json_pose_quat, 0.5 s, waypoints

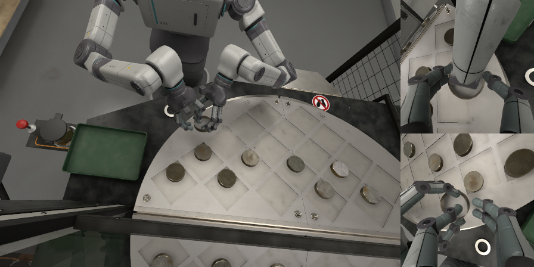R 636 121 230, 31 44 -84, 55 -80 -22, 17, tips 0 -17 145, 12 17 147, -12 17 147. L 623 150 214, 67 -30 -69, -70 -57 -43, 55, tips 0 37 145, 12 -30 146, -12 -40 146. Camera 895 101 880, -32 7 -94, -10 99 11
{"right": {"position": [0.636, 0.121, 0.230], "rotation": [0.178, -0.924, -0.258, -0.219], "gripper": 0.017, "thumb": [0.000, -0.017, 0.145], "index": [0.012, 0.017, 0.147], "middle": [-0.012, 0.017, 0.147]}, "left": {"position": [0.623, 0.150, 0.214], "rotation": [0.043, -0.794, 0.460, -0.394], "gripper": 0.055, "thumb": [0.000, 0.037, 0.145], "index": [0.012, -0.030, 0.146], "middle": [-0.012, -0.040, 0.146]}}

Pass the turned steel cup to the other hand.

{"right": {"position": [0.642, 0.125, 0.213], "rotation": [0.177, -0.925, -0.257, -0.217], "gripper": 0.009, "thumb": [0.000, -0.016, 0.145], "index": [0.012, 0.014, 0.147], "middle": [-0.012, 0.014, 0.147]}, "left": {"gripper": 0.040, "thumb": [0.000, 0.019, 0.142], "index": [0.012, -0.021, 0.143], "middle": [-0.012, -0.020, 0.143]}}
